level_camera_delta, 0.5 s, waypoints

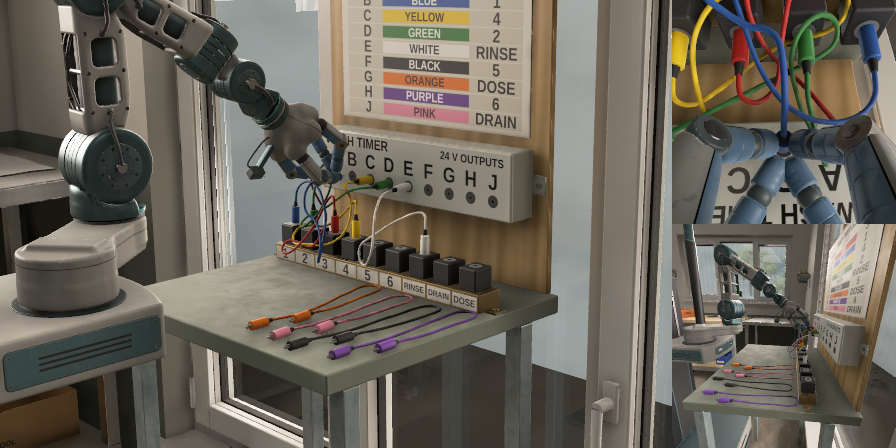R -17 353 1920, 56 66 51, -10 -55 83, 9, tips 0 -18 155, 18 0 155, 0 10 153, -9 0 153. Base. Camera 523, -1 23 97, 100 2 0

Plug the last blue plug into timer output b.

R507504507498498497491t500503499i494500497m500499500r501500500 B500500500
